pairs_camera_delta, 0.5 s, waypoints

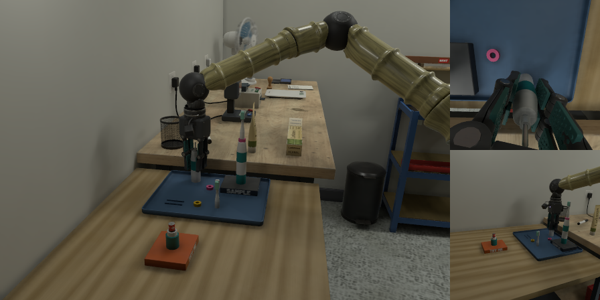R -90 39 1169, -1 94 35, -90 -16 41, 26. Camera 514, 1 -94 -35

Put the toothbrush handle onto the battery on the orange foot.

position x=+0 y=-23 z=-12 rotation rx=+0.0 ry=-2.3 rz=-0.9 grip=-6
